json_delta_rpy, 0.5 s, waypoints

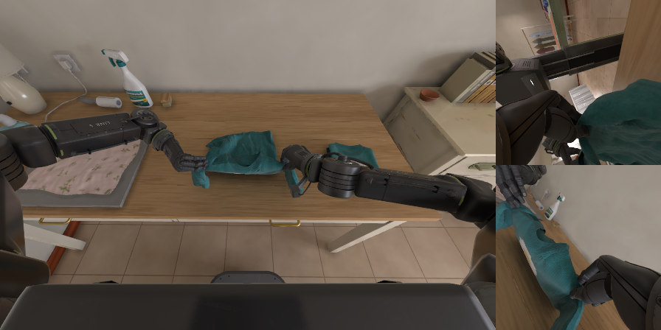R 443 -113 957, 27 11 -96, 88 37 30, 0, tips 13 36 105, 19 44 106, 3 41 106, -10 38 102, -23 40 92. L 444 139 956, 12 -86 -49, 99 14 0, 0, tips 14 -30 106, 18 -43 106, 3 -40 107, -10 -38 102, -23 -39 92. Base. Head 0 54. Camera 126 0 1403, 58 0 -81, 0 -100 0

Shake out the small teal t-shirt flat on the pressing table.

{"right": {"position": {"x": -14.9, "y": 0.4, "z": -18.4}, "rotation": {"roll": 0.0, "pitch": 0.0, "yaw": 0.1}, "thumb": {"thumb_x": 5.3, "thumb_y": 36.6, "thumb_z": -23.1}, "index": {"index_x": -4.2, "index_y": -24.2, "index_z": -12.3}, "middle": {"middle_x": 1.5, "middle_y": -11.5, "middle_z": -7.0}, "ring": {"ring_x": 0.0, "ring_y": 0.8, "ring_z": 0.4}, "little": {"little_x": -0.4, "little_y": 0.4, "little_z": 0.0}}, "left": {"position": {"x": -15.0, "y": 0.3, "z": -18.1}, "rotation": {"roll": 3.1, "pitch": -0.2, "yaw": 0.6}, "thumb": {"thumb_x": 4.5, "thumb_y": -39.4, "thumb_z": -22.8}, "index": {"index_x": -3.0, "index_y": 22.1, "index_z": -11.4}, "middle": {"middle_x": 1.1, "middle_y": 13.3, "middle_z": -7.9}, "little": {"little_x": 0.1, "little_y": 0.0, "little_z": 0.0}}, "base": {"forward": -0.2, "left": 0.0, "turn_left": 0.0}}
